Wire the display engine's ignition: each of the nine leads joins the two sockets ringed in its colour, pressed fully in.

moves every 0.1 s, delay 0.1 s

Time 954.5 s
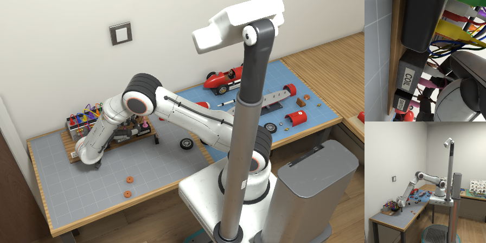C546 R452802537586531542457496590000t523553654i526578656m509564590r486560581l469559573e471695463

R503502498
hold
R503503499
hold
hold
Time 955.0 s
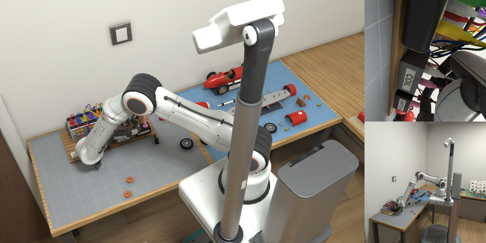C546 R452802537585531542457496590000t523553654i526578656m509564589r486561580l468559572e471695463

R503502498
hold
hold
R504503498501500500500
R504505498502500501500
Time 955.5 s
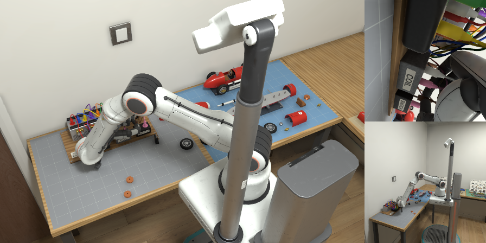C546 R452802537585531542457495590000t523553654i526578656m509564589r486561580l468559572e471695463

R504508498502500501500
R504509497
R503510497501501500500
R503511497502501500500
R504512497
